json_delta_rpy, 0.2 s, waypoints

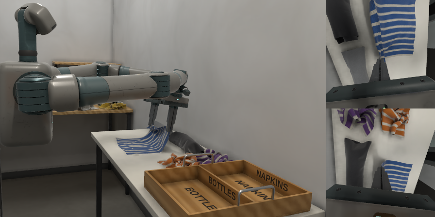R 677 75 106, -16 0 -99, -99 1 16, 2. L 679 322 85, -17 0 -99, -98 2 17, 2. Base. Camera 47 -1274 445, 40 90 -16, 92 -40 4

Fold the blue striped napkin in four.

{"right": {"position": {"x": -44.7, "y": -2.5, "z": 10.0}, "rotation": {"roll": -0.1, "pitch": -4.3, "yaw": -1.5}, "grip": 0.00}, "left": {"position": {"x": -38.1, "y": 0.1, "z": 15.0}, "rotation": {"roll": -0.1, "pitch": -4.3, "yaw": -2.2}, "grip": 0.00}, "base": {"forward": -0.2, "left": -0.1, "turn_left": 0.0}}
